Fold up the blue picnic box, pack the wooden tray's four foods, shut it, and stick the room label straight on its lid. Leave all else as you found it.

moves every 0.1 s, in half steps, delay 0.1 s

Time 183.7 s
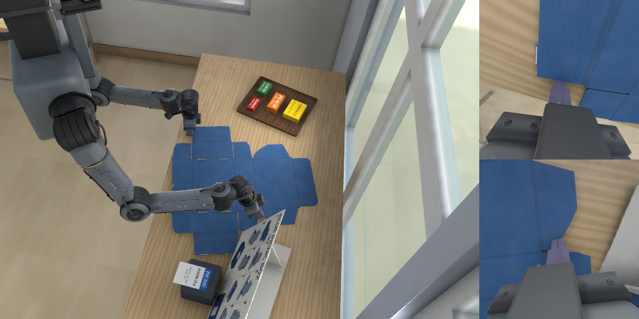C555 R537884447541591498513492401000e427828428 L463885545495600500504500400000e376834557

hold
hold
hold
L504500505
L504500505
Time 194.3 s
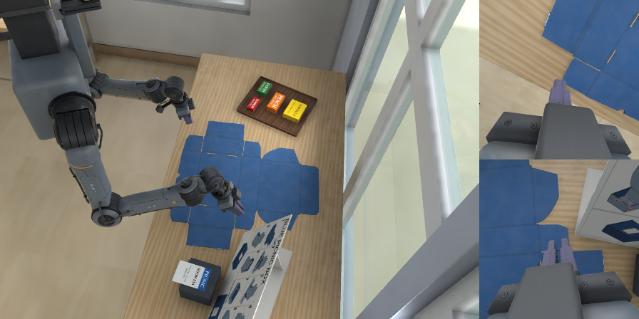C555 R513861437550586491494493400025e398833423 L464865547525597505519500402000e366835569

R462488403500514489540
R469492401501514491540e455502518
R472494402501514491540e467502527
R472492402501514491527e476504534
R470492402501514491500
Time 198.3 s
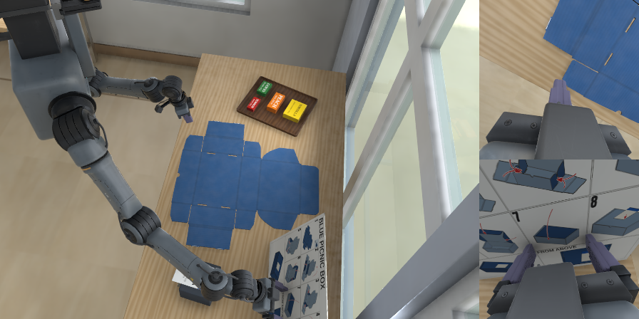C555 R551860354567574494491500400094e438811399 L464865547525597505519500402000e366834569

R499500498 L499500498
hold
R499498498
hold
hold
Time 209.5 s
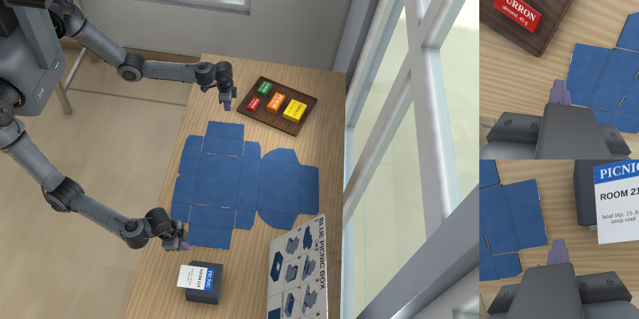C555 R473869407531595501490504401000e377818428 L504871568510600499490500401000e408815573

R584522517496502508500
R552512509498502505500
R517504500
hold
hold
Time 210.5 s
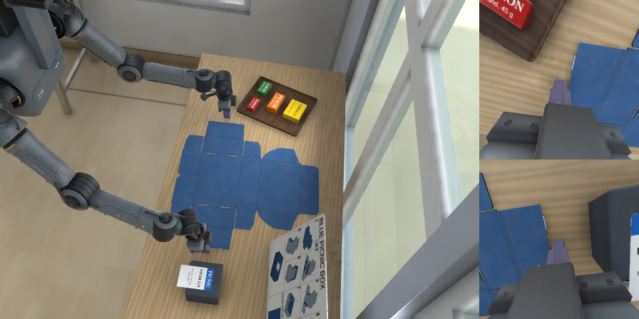C555 R486881409526596497489500401000e388808426 L503882567511599499489500401000e408815572

R503520501 L502518499
R500510500 L500510500
hold
hold
R501506502 L499506496
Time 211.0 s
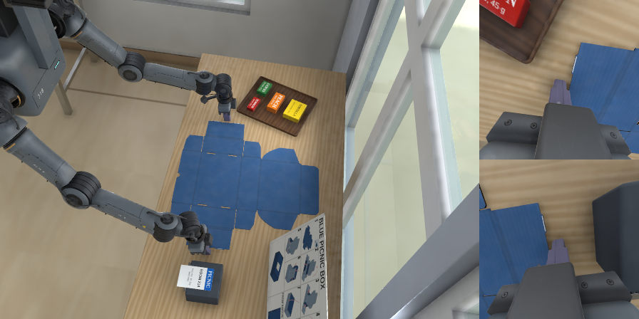C555 R487884409526596497489500401000e389807427 L504885567510599499489500401000e409814572

R502504506 L499504492
R503504516 L498504482
R504502524 L498504475
R501502521 L497502480
R499500509 L497500491
R499496504 L497496492498500501500
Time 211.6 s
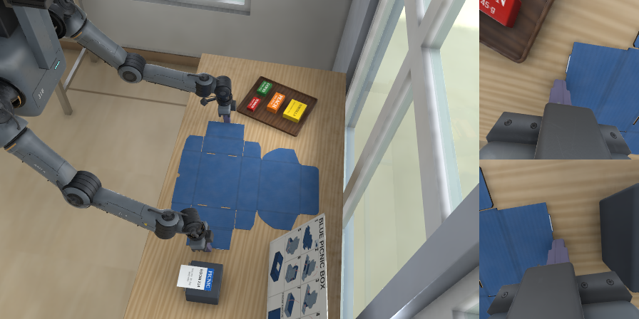C555 R487884412526596496489499401000e389808428 L504885564511599500489501401000e408814571

R496492506 L495492493
R473492514 L481492500498502501500
R449496522502502499500 L460496508498504501500
R431502527 L445502513498504501500
R429502527503502501500 L445502513498504501500
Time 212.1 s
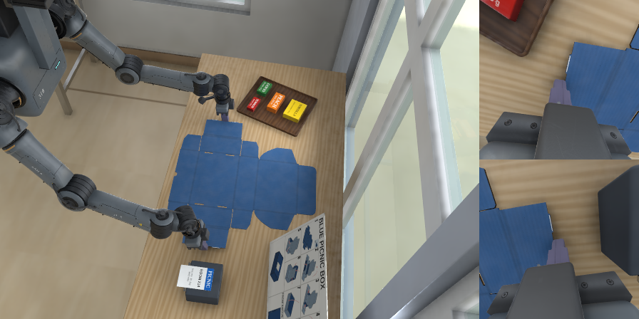C555 R480883414526596496488499401000e378817429 L498883566511599499488501401000e401821573

R435500525503504501500 L451500511498504501500
R437500525502504499500 L453500510498504501500
R435502525502502499500 L449502512498504501500
R437502525502502499500 L451502511498504501500
R462504518 L470504506
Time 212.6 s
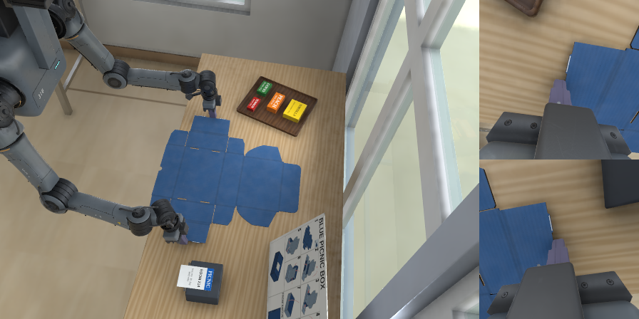C555 R462883419526596495485499401000e361828434 L485883571511599499485500401000e387828575

R487506507 L492506501
R502502493 L504502505
R501498485 L505498513
R497498486 L501498515
hold
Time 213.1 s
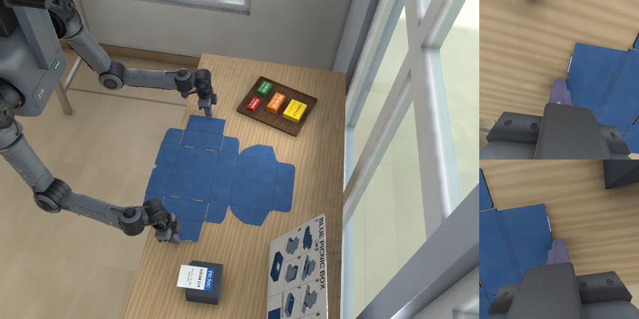C555 R458883419527596496485500401000e359829434 L483884573511599498484500401000e386829575

hold
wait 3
L500498500
hold
hold
hold
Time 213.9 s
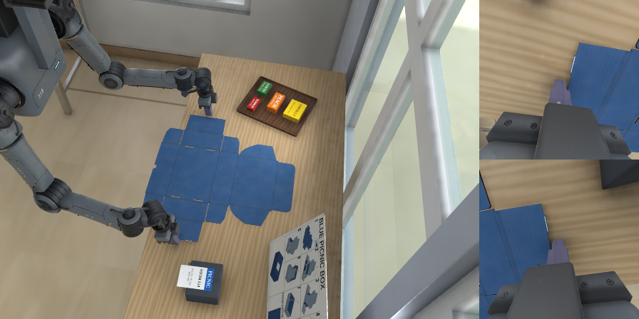C555 R458883418527596496484500401000e359829434 L483884574511599498484500401000e387829575

L499494498499502490500
L498486494496502478500
L494486489496500472500
L493486481497498473500
L493492462497500484500
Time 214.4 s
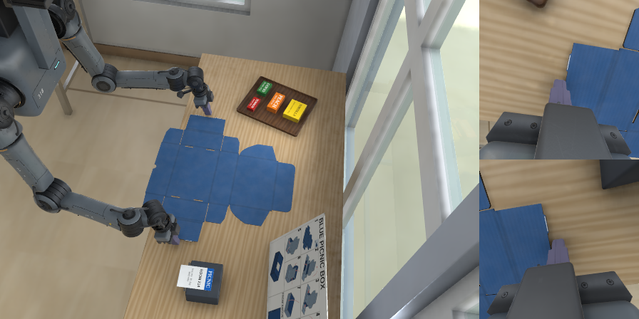C555 R458883418526596496484500401000e359829434 L482881571529596496484500401000e376832573

L495502449
R502504499 L497518461500500500500
R499508503 L497530486
R498508513 L498524501
R501504521
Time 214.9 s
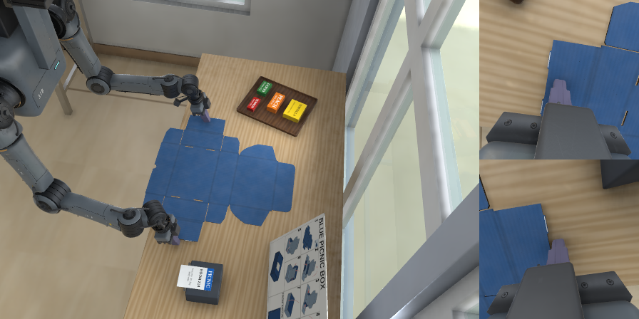C555 R458884418527596496484500401000e359829434 L481883564531595495484500401000e374833572

R502502518
R500500511
R500492506
R500482506
R501468510
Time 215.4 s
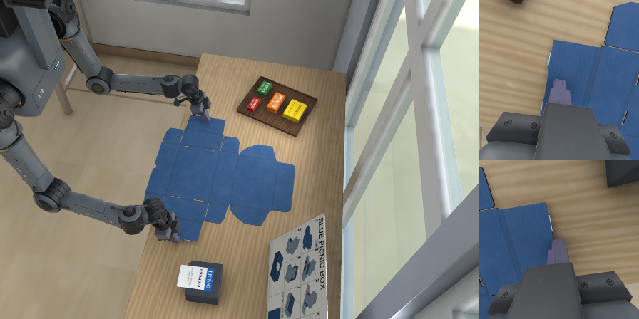C555 R458883420526596495484499401000e359829435 L481883564531595495484500401000e374833572

R503456516501500497500
R505450526501500496500
R506450534501500496500
R508456546502500495500
R508460548502498495500
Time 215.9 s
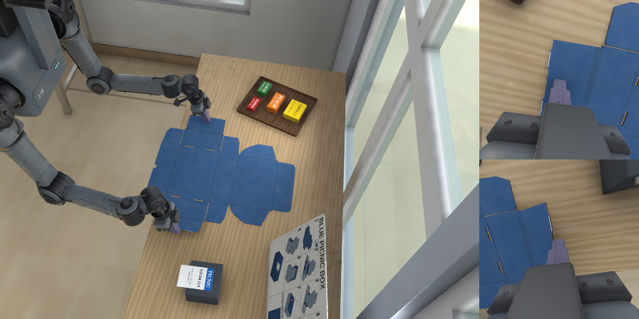C555 R459870426529595495484499401000e361830445 L482883564531595495484500401000e374833572

R501456508501498496500
R494456470
R499482498
R508514552
R511530579
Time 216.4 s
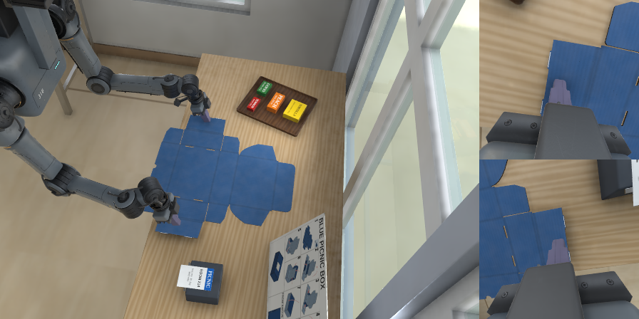C555 R460863429531595495485500401000e363830451 L482883564531595495484500401000e374833572

R511534579
R512542570
R508554559
R505562545e500492458
R503564533
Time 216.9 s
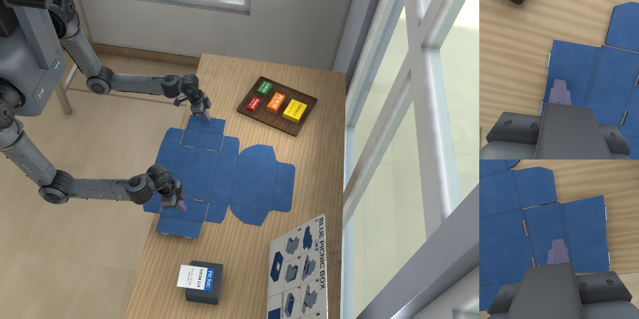C555 R463875448531595495485500401000e360830443 L482883564531595495484500401000e374833572

R502552516
R500536506 L497510503
R500516500 L498496511
L501482527
L507482550
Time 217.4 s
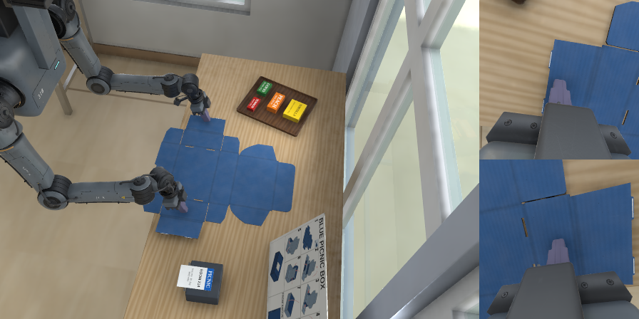C555 R463883451531595495485500401000e360829438 L481882566530595495484500401000e374833572

L511496562
R498514501 L505516538
L499522504
L496516482
L495504479
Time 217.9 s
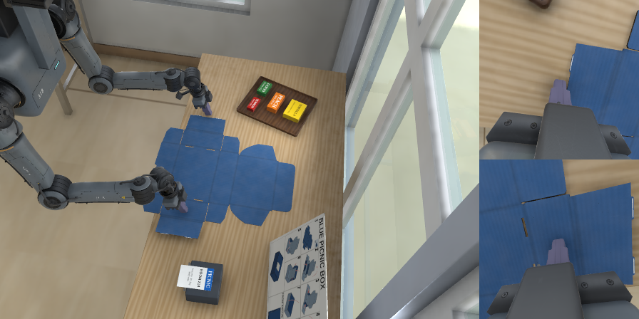C555 R463883451531595495485500401000e360829438 L483884573531595495484500401000e375832572

L497502484
L499498492
L499490492
L499480492
L498468488
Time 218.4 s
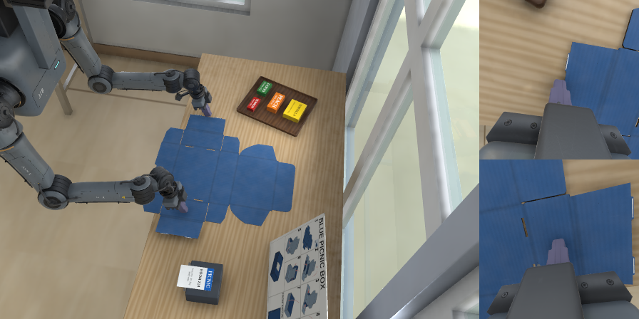C555 R463883451531595495485500401000e360829437 L482882572531595496484501401000e375833573

L498458482
L497454473
L494452464
L492456454
L492460454
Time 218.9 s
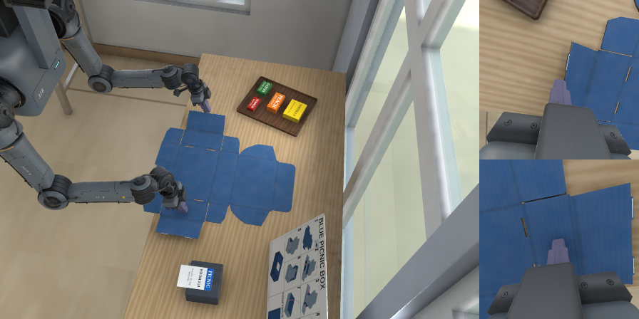C555 R463883451531595495484500401000e360829437 L482870567531595496484501401000e375832573

L499458490
L510458528497500499500
L532484508498500494500
R498510501 L551516459498500488500
R502482499 L561532432497500486500
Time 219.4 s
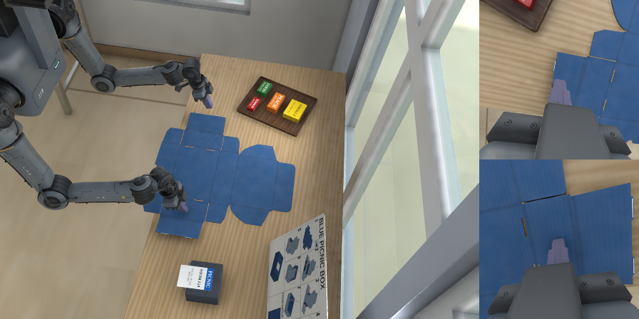C555 R463883451531595495485500401000e360829437 L486863564533594495484500401000e379831573

R510454492501500497500 L563536431497500486500
R542454475499500490500 L563534431497500486500
R569476455497500486500 L562534429497500486500
R584492443497500484500 L563534427497500484500
R588500443498500482500 L559532433497500486500
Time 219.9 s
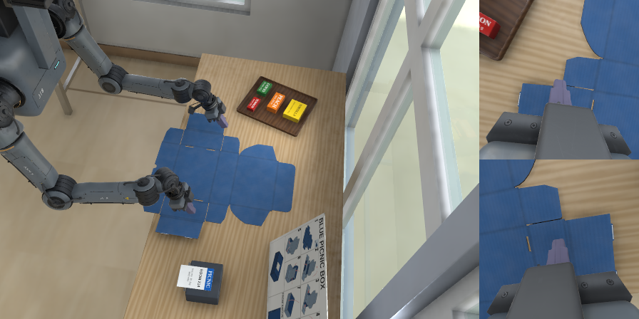C555 R474876445538592494484500401000e365827436 L503873545545589492484500401000e388827568

R586504444497500480500 L535520462499500492500
R579504449498500482500
R549502470499500490500
R516500490499500496500
L500502500
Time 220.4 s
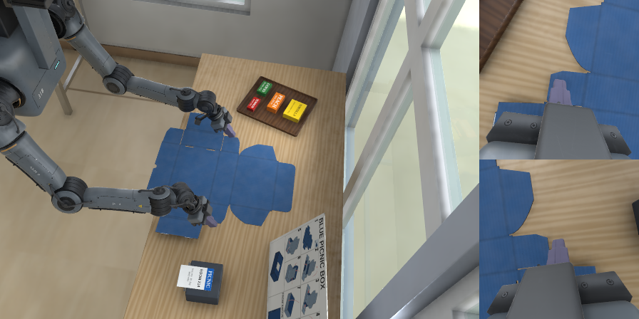C555 R492876433549587492484500401000e377818429 L509876538549587492483500401000e394823564

hold
hold
hold
R501502502
R501504504
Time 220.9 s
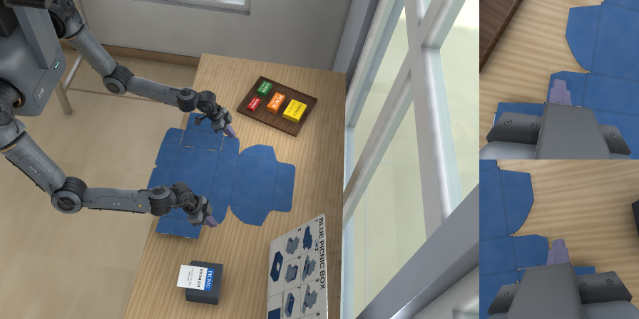C555 R492876433550586492484500401000e377818429 L509876538549587492483500401000e394823564

hold
hold
hold
R499518504 L502522499
R501534510 L503540497
R501536510 L501540497
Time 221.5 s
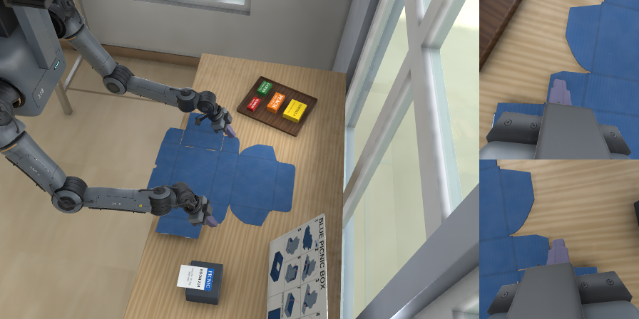C555 R492878433550586492484500401000e377818429 L509878538549587492483500401000e395823564

R503524508 L500526500
R503512514 L500514500
R504506522
R503504520
R501502515502500499500
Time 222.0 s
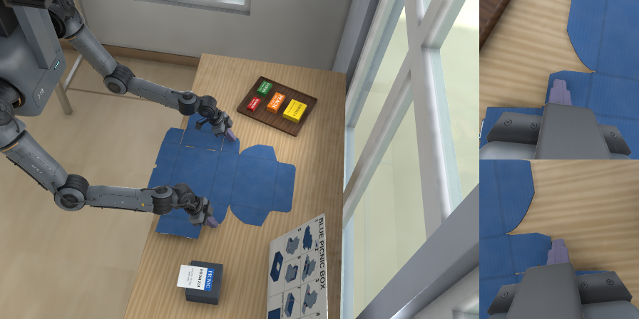C555 R493883437550586491484499401000e379817431 L510883537550586492483500401000e396822563

R500494506
R501482508
R501466515
R503454520
R506448534 L496514501
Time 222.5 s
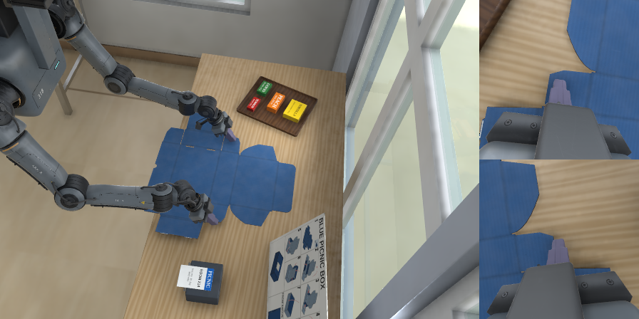C555 R493880438550586491484499401000e378818431 L510883537550586492484500401000e396822563

R508448548
R509458569506498500500e514498523
R512474587512498498500
R512498600515498499500
R513510591514500497500
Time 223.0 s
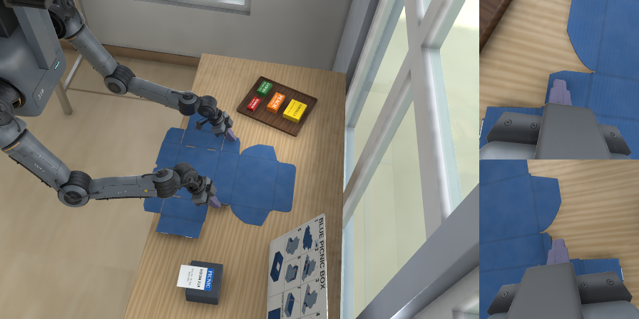C555 R496867451550586494484503401000e380818436 L510883538550586492484500401000e396823564

R513528578510500499500
R509544567
R505552551502500499500
R505550545
R508534559
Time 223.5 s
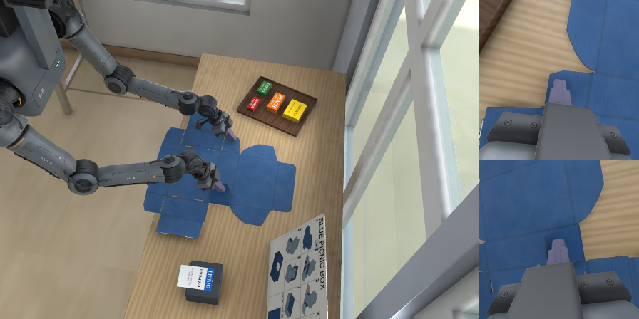C555 R499877472551586501484510402000e386816448 L510883538550586492483500401000e396823563

R511514574
R506512553
R497524527
R494524502
R498518494 L494512500
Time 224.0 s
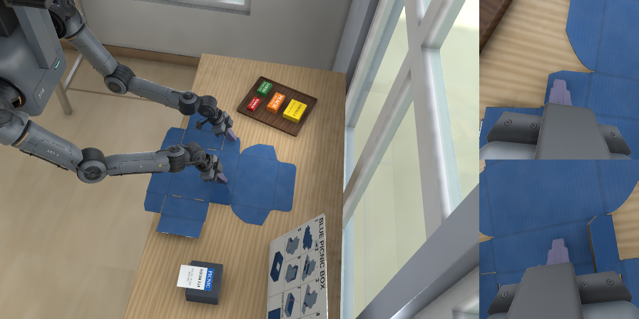C555 R501882485551586501484511402000e390813455 L510883538550586492483500401000e396823563

R496518495 L494496508
R496518495 L497482522
L504482547500500500500
L510498558
L504516535
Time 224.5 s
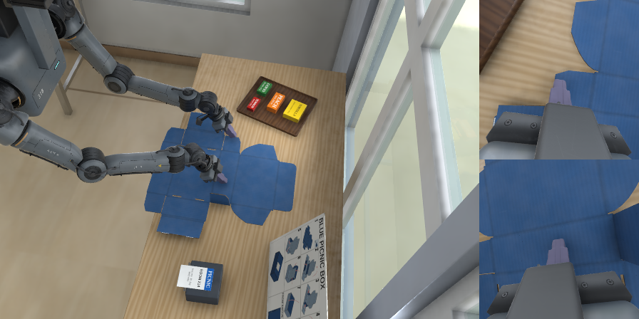C555 R501883485552586501484511402000e390813455 L511880545550586492483500401000e395823567

L498522501
L495516480
L496504478
L496502482
L497498486
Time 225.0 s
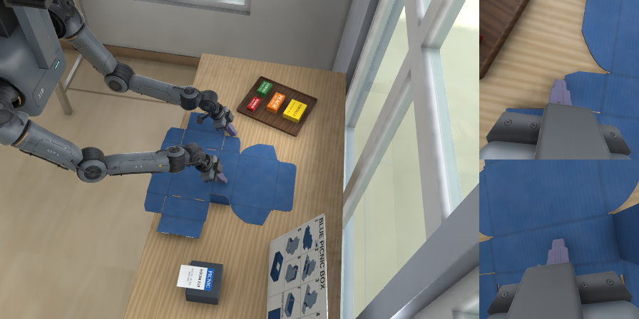C555 R501883485552586501484511402000e390813455 L511883545550586492484501401000e395823566

L497492486
L497480484
L495466479
L493454473
L490448459
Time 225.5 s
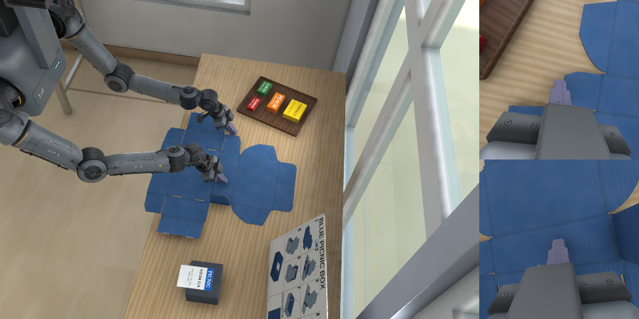C555 R501883484552586501484510402000e390813455 L511879544550586493484501401000e395823566

L488452443496502501500
L485464421492502501500
L481480403486502503500
L479502397484500503500
L483516410486500503500
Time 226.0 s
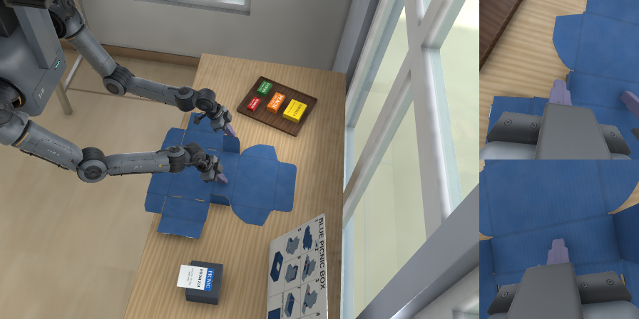C555 R501883484552585501484511402000e390813455 L508867528549586488483496401000e395823561

L484538425
L488552441
L491554463
L495548480
L496530495
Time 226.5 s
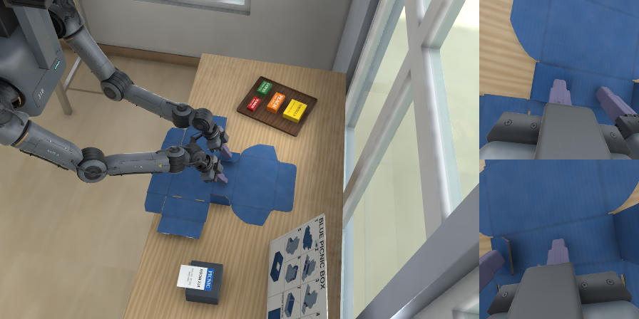C555 R501883484552585501484511402000e390813455 L505877510548586483484490402000e395820552

L494506502
L488470513
R492514496 L475440526504500499500
R490486495 L449440537508500497500
R478456491499500503500 L424460542508500499500
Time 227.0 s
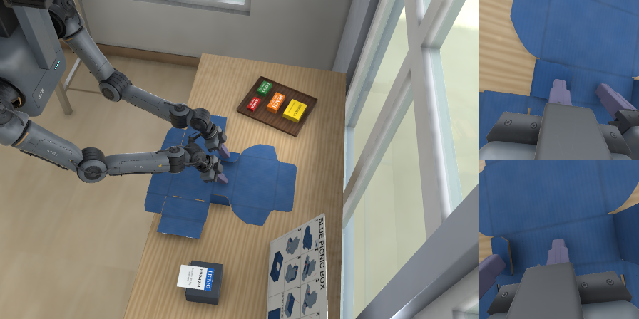C555 R501882484552586501484511402000e389814454 L502872512549586485483492402000e389824556

R452444479496500501500 L411478548506500500500
R427454466 L417490555506500498500
R412464461494500500500e423544444 L422508561505500496500e420532556
R411470457494500500500e424536446 L426522566502500495500
R413484452494500500500 L429528570502500493500
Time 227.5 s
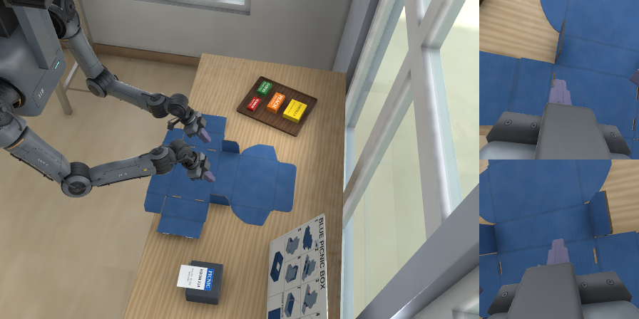C555 R484870477551586498484507401000e371825442 L479869527551585489483497401000e368834571

R415498445496500499500 L432528571502500493500
R416510443497500497500 L432528571502500493500
R419516438496500495500 L438526564502500493500
R420518437494500496500 L460516537
R423518438 L489506512
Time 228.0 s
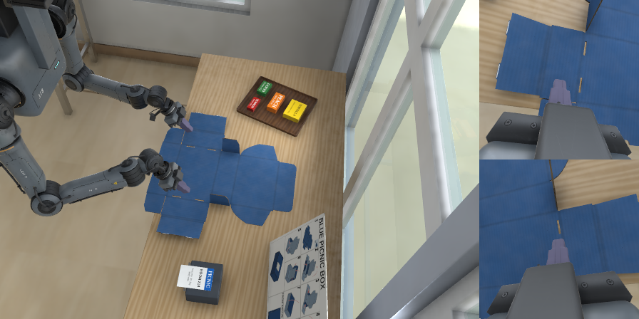C555 R463870463553585495484504401000e352829430 L463875544556582490483500401000e347836579

R426516439497502497500
R424516440496502495500
R419518439496500495500e422464428
R425518444497500497500e429458436
R456510465e457472462 L499500498
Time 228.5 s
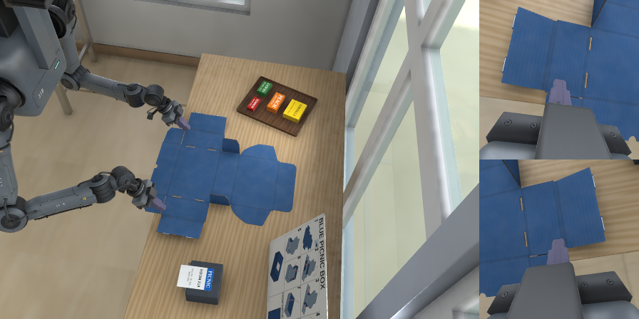C555 R440875445557582491484500401000e326822410 L461876546556582490483500401000e345835579

R488504489499500498500e487490488
hold
hold
R505518507 L503522501
R509534514 L507542502
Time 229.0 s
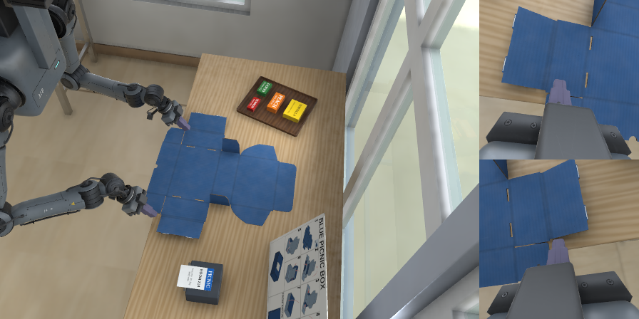C555 R436876442557581491484500401000e324821408 L461876546556582490483500401000e345835579

R507534514 L505538502
R503526509 L503526501
R503514514 L500514500
R503506520
R503504520 L497514499
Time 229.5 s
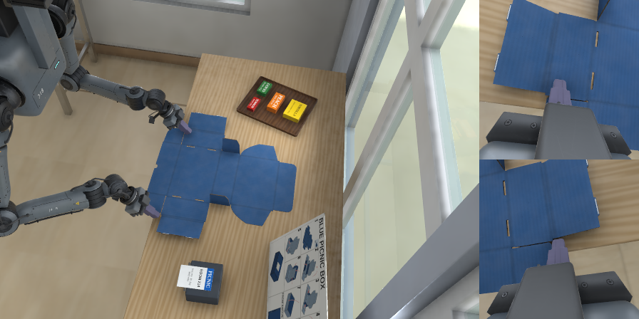C555 R438883445557581490483500401000e327822410 L462882546557582490483500401000e345835578

R501502515
R501494510
R501482510
R502464516
R504452524
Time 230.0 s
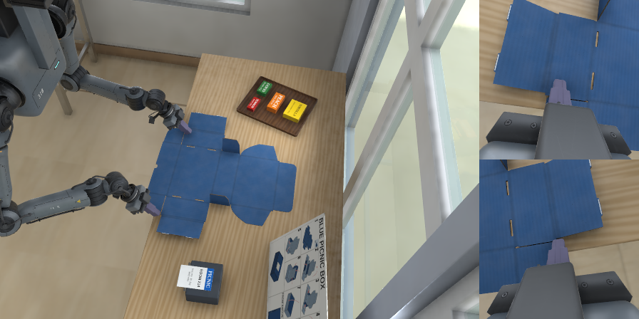C555 R438881447557582489483499401000e328822410 L462882546557581490483500401000e345835578

R505448538
R508448552
R511458574508498499500e526516527 L497514499
R515474590514498497500e531520534
R514500601516498498500e537518532
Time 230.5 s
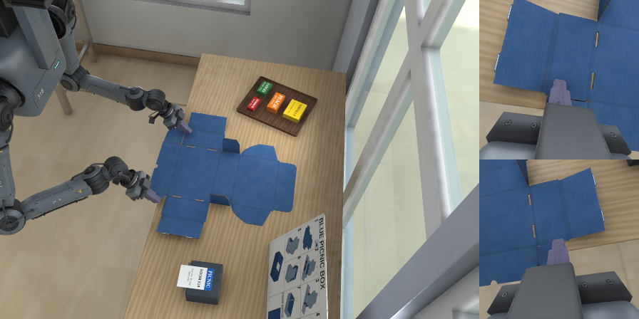C555 R440867459557582492484502401000e333826415 L463882546557581491483500401000e345835578

R515510590514500497500e543510525
R513532578e546504518
R511548568504500499500e548502515
R509552554e540504518
R513546544e535506526
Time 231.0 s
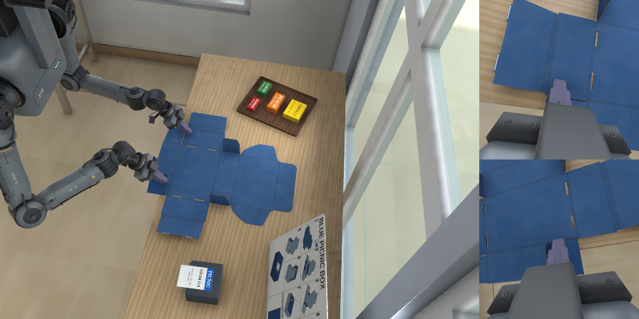C555 R444874479558581498484510402000e344827420 L463882546557581490483500401000e345835578

R537526551e544510546
R559508558e555508559
R542510542e537506544 L497514499501500502500
R515520514e511504519
R497524497e497502503
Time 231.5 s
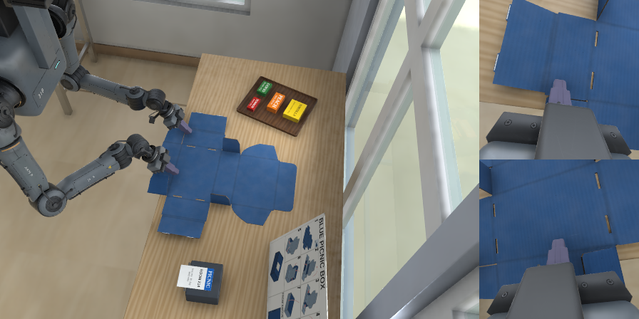C555 R454880493559581499484510402000e356828431 L463882546557581490483500401000e345835578

R497522497e496500501 L496510499
Re498500501 L491496510
R497518499 L481482526
L474482552
L469496564
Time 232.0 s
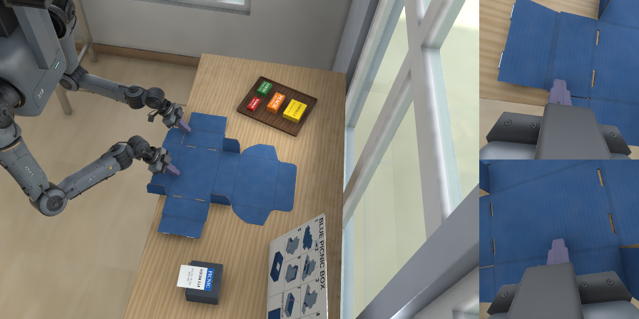C555 R453882492559581499484511402000e356829431 L461881548557582490483500401000e343835579

L476514540
L489524504
L496516482
L495506480
L497502484
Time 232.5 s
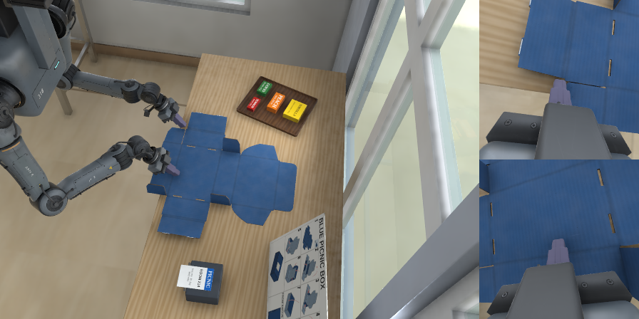C555 R453882492559581499484510402000e356828431 L456883555557582490483500401000e336834579

L499500490
L499492490
L498480488
L496464482
L496452476
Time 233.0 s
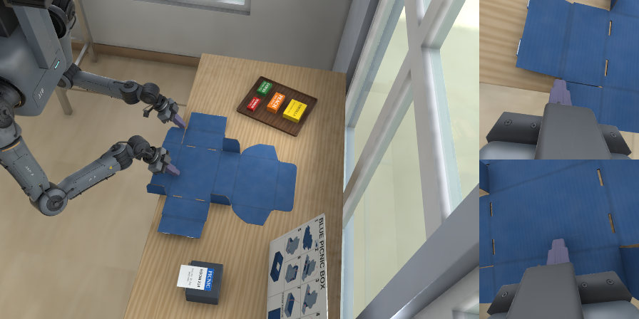C555 R453882493559581498484510402000e356828431 L456881554557582492484501401000e336834580

L493448462
L491450446
L488462424492502501500
L484478406486502503500
L482498400484500503500
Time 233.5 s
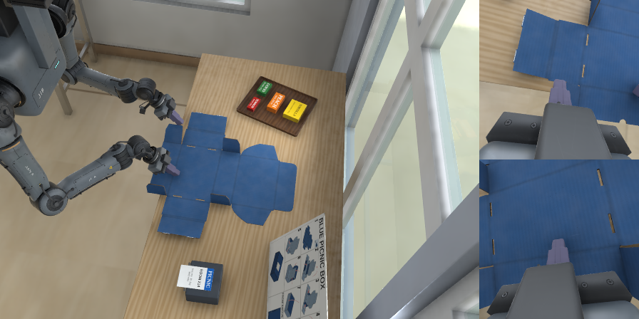C555 R454882493559581498483510402000e356828431 L454867545557582490483500401000e342835586

L483512410486500503500
L485534422492500501500
L488550436496500499500
L490554461
L493548479
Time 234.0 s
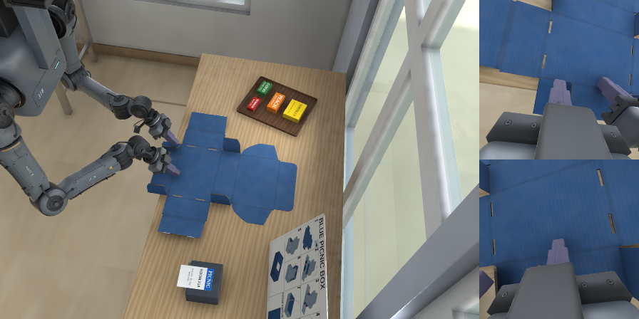C555 R454882493559580499484511402000e356829431 L450875520556581482484490402000e345835576

L495530493
R496512495 L498504501
R495478491 L500462513503504501500
R495436485495498504540 L501426521507510502500
R494410483492494503540 L504416524510520503500
